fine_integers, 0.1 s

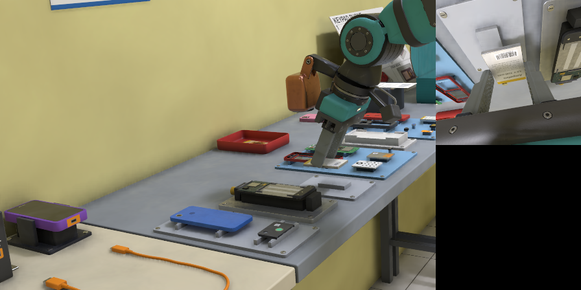R 584 -151 67, 41 -9 -91, 19 98 -1, 43. Base. Camera 320 903 367, 39 -89 -24, -92 -39 -9
58366,-15133,6732,2600,26957,-659,4263,0,0,0

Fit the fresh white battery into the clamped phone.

60379,-11835,7446,2678,26742,-882,3263,0,-14,-2
